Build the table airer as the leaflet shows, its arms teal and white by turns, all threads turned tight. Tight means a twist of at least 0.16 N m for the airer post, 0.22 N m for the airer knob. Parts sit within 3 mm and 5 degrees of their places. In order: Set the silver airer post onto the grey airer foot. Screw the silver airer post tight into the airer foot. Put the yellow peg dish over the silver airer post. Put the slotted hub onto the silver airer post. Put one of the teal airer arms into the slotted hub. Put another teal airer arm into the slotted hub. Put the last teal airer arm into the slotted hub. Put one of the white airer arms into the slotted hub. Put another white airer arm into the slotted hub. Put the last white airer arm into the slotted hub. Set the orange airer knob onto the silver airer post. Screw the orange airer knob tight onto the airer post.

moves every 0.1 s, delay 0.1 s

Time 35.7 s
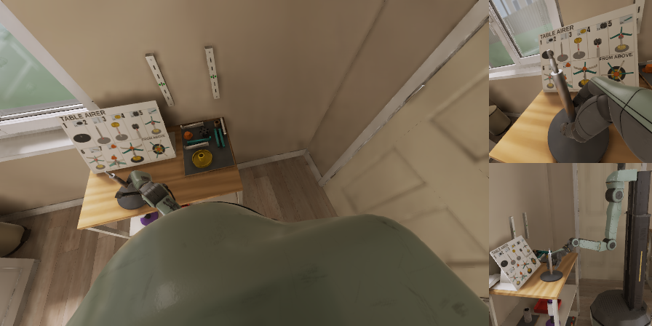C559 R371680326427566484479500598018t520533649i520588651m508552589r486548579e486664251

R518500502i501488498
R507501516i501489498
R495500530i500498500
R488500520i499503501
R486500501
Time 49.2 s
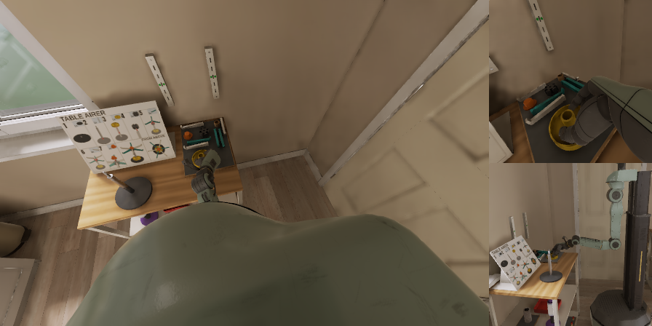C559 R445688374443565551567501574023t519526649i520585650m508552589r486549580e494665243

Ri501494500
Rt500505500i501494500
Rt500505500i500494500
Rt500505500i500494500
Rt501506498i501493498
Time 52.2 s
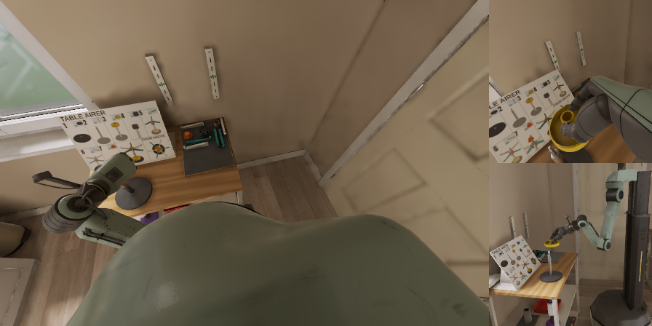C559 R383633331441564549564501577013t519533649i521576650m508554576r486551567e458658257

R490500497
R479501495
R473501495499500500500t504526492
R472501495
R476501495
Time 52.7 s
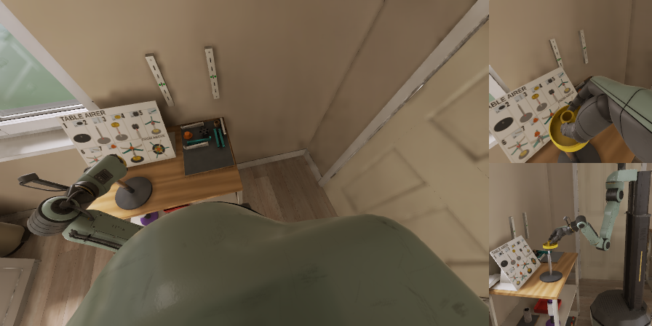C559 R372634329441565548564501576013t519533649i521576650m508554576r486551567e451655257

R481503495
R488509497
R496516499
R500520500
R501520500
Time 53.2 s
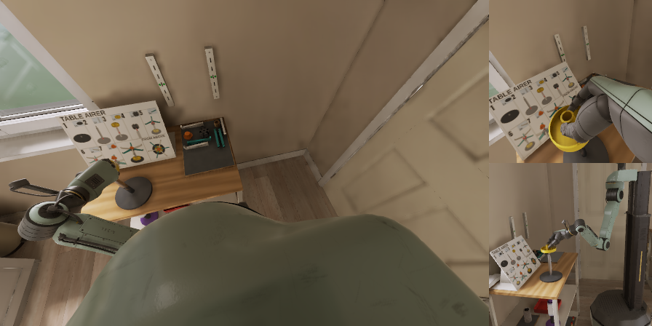C559 R367640328441565548564501577013t519533649i521576650m508554576r486551567e451655256

R501515500
R501509500
R500506500
R500506500
hold
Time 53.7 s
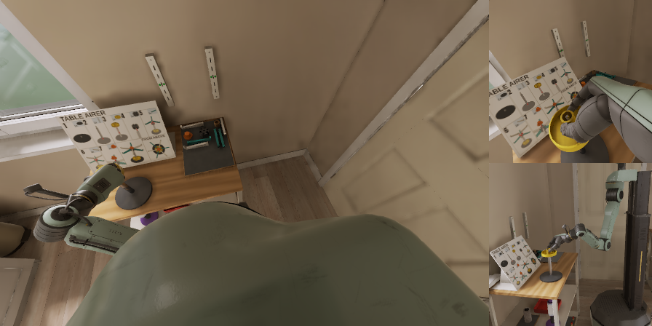C559 R367646328441565548564501577013t519533649i521576650m508554576r486551567e454656255

hold
hold
R500512500
R500525500
R501532500
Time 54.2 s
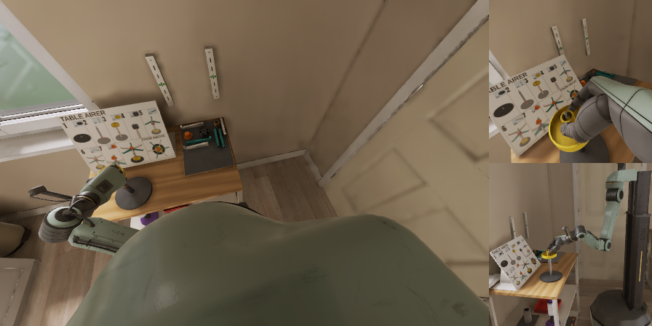C559 R367652328441565548564501577013t519533649i521576650m508554576r486551567e456657255

R501535500
R501538500
R500537500
R500537500
R500536500
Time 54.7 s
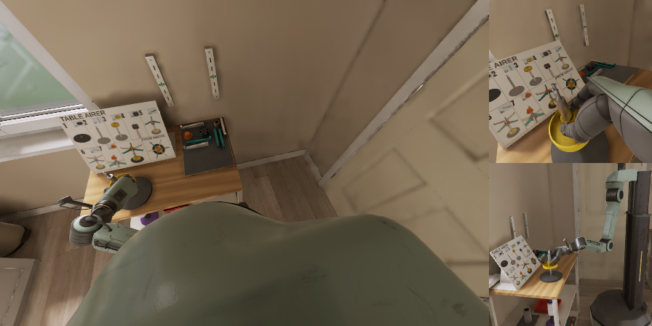C559 R367672328441565548564501577013t519533649i521576650m508554576r486551567e463660253

R501531500
R501523499
R500515499
R500510500
R500506500
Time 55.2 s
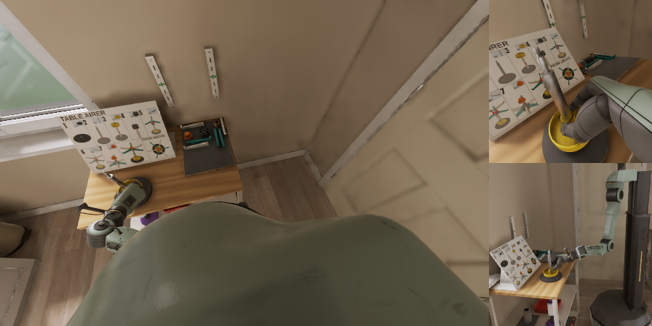C559 R367684328441565548564501577013t519533649i521576650m508554576r486551567e465660252

hold
hold
hold
R500499500499499500500t502514497i502487497
Rt500499500i500499500
R501500501500498501500i500501500
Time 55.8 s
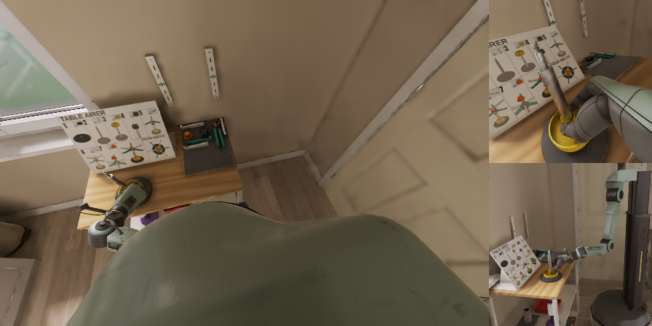C559 R367685328441565547564502577014t519533649i520577650m508554576r486551567e465661252

Rt500499500
R501500500500498500500
Rt500499500i500500499
R500500500500498500500t500496500i499505500m500500501r500500501
R501498499t501492499i499510499m500501504r500498506
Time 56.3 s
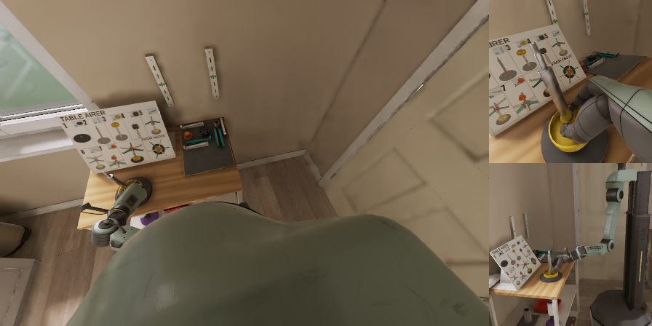C559 R367685328439565545561502579018t519530649i520579650m508554576r486551567e467661252

R506492495t501490500i499512500m500498508r500497508
R511486491500501500500t500490500i499511500m500500507r500497508
R516483489t500490500i500510500m500500506r500499506
R519482492500502499500t500490500i500510500m500499506r500500504
R522487506t500492500i500508500r500501503
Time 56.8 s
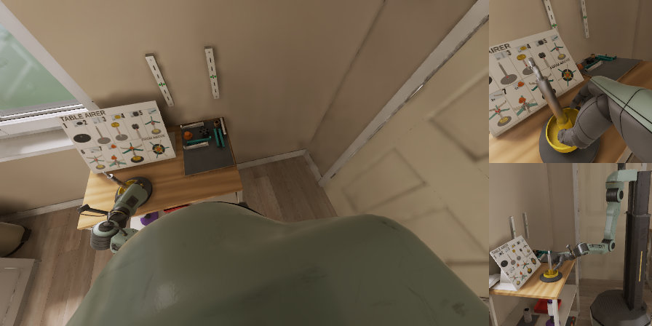C559 R373678324439565545561502579040t519516649i519596650m508554585r486548577e472662250

R525494523499501498500i500505500
R530498538498501497500r500500501
R534500547498501496500
R535500551498500496500
R536500552497500495500
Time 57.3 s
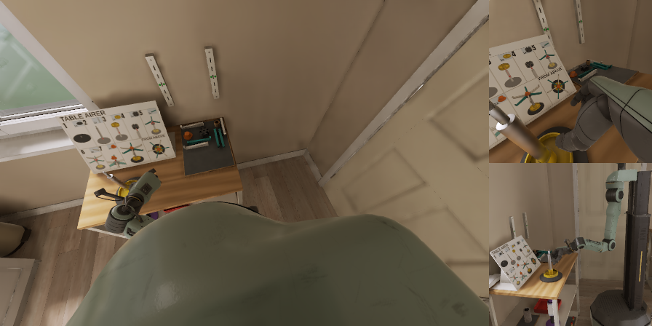C559 R389676341443570544562501578049t519509649i519603650m508552589r486548580e478663253

R536499552497499495500
R536499552497499495500
R536500552497499494500
R536500552497499493500
R535499552497499493500
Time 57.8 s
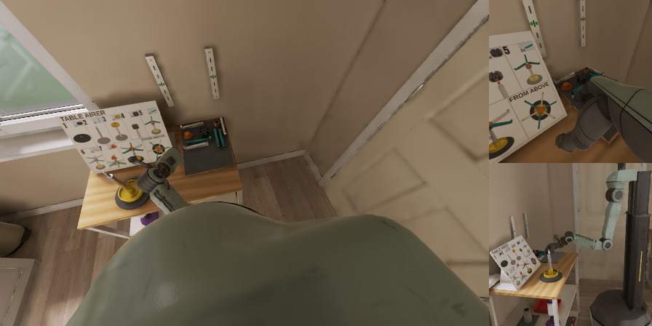C559 R409676369449578537560501580049t519509649i519603650m508552589r486548580e477662263

R535500552497499494500
R536500552497499494500
R536500552497499494500
R535500552498499495500
R535500552498499495500
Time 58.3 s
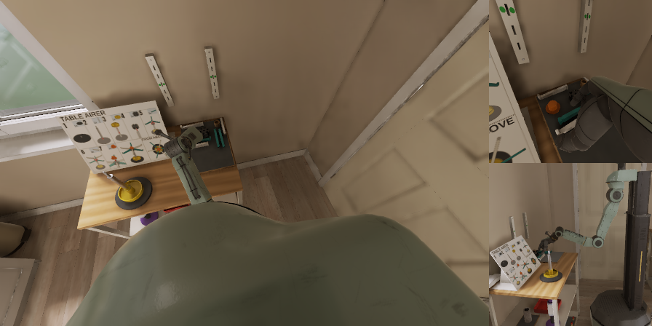C559 R429677398457585530557500582049t519509649i519603650m508552589r486548580e476656282

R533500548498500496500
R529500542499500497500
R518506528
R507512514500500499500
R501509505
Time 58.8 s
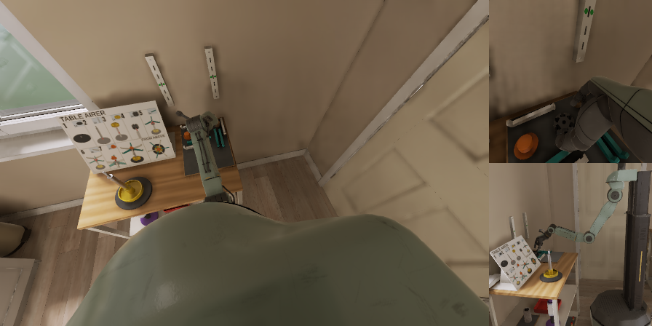C559 R444679418461588527556500583049t519509649i519603650m508552589r486548580e477650295

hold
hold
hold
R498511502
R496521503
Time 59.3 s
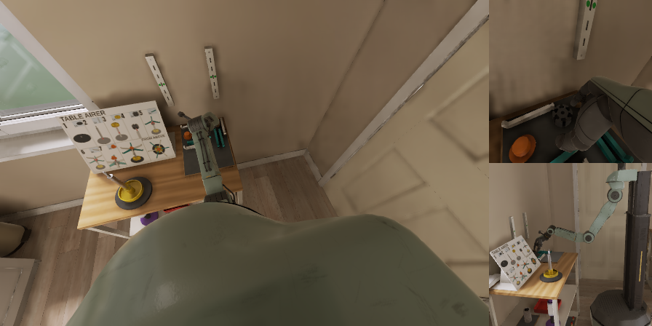C559 R444681419461588527556499583049t519509649i519603650m508552589r486548580e477649296

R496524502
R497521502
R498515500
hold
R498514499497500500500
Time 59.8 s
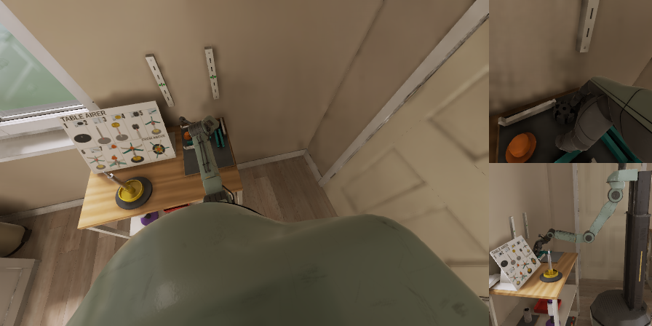C559 R443688422462588530557496582049t519509649i520602649m508552589r486548580e476650297

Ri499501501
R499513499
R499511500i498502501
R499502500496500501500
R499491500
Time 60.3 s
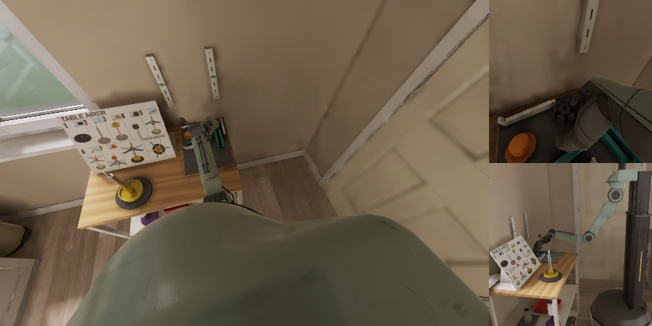C559 R443687421463588530557496582049t519509649i520602650m508552589r486548580e476650296

R500484504
R502482508499501501500
R505487513i500499499
R506494517i501499499
R504498513
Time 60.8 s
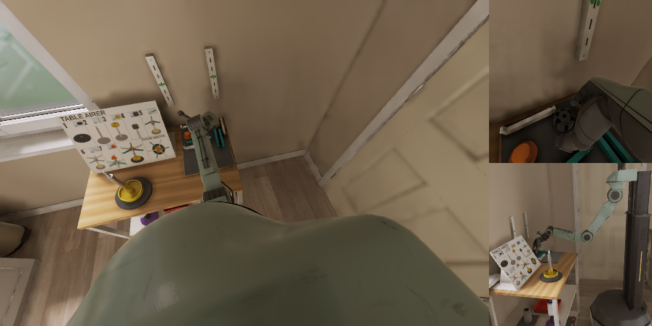C559 R444681425462588529558498582049t519509649i519603650m508552589r486548580e476646302

hold
hold
hold
R498510500
R497521502
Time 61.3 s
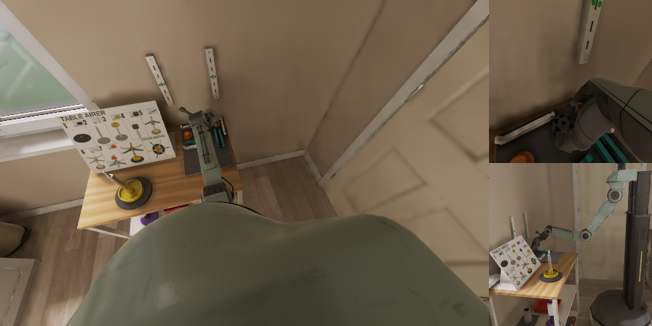C559 R445681427462588529558498582049t519509649i519603650m508552589r486548580e476645302

R497524502
R497521502
R498512501
hold
R500500500
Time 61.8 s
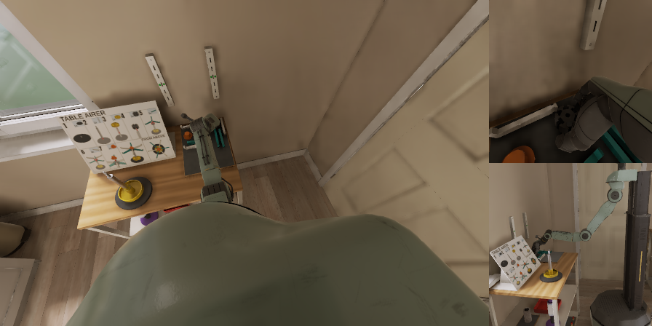C559 R443691428462588528558498582049t519509649i519603650m508552589r486548580e476645302

hold
Rt500502500i500497500
Rt500505500i500494500
Rt500505500i500494500
Rt500505500i500494500
Rt500505500i500495500
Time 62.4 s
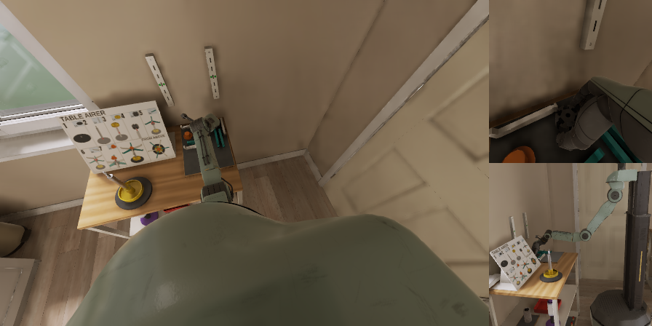C559 R443691428462588528558498582041t519514649i519596650m508552589r486548580e476645302

Rt500504500i500495500
Rt500504500i500495500
Rt500504500i500495500
hold
Rt501516498i502485498m500500497r500500497
Rt503528494i504474494m500500496r500500496
Rt503532493i504470493m500500496
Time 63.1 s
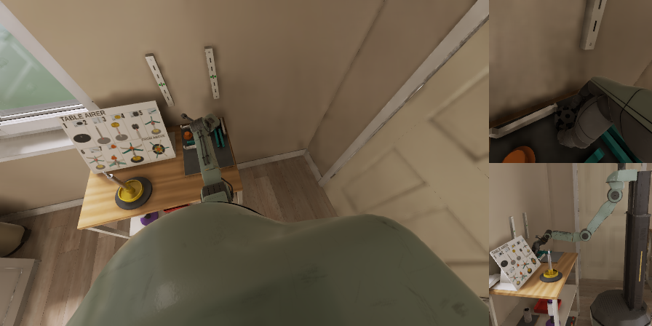C559 R443691428462588528558499582033t519519649i520590650m508552587r486548578e476645302

R500498500t503533493i504468492m500500496r500500497
R500488500m500500496r500500497
R499479498m500500496r500500497
R495475492t503533492m500500496r500501497
R489475483m500500496r500501497
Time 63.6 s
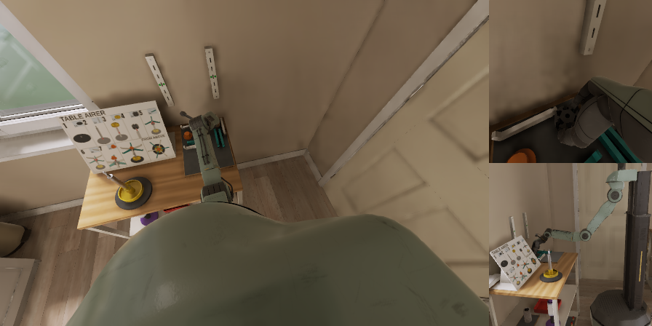C559 R443685427462588529558498581032t519520649i519590650m508552581r486549573e475645301

R479476469500499500500
R470476457500498500500m500501497r500501497
R467476451499498500500
R466475450499497500500
R466476450500497500500t502532492m500501499r500502498
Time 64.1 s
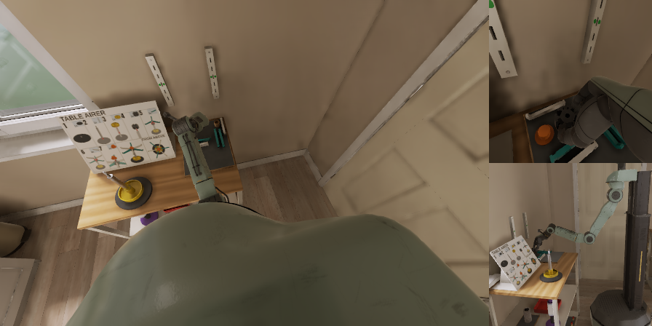C559 R429671407462588528556498583032t520520649i519590650m508553576r486550569e472652289

R466475450500497500500
R466475450499496500500
R466475449499496500500
R465475449499497500500
R465475449499497500500
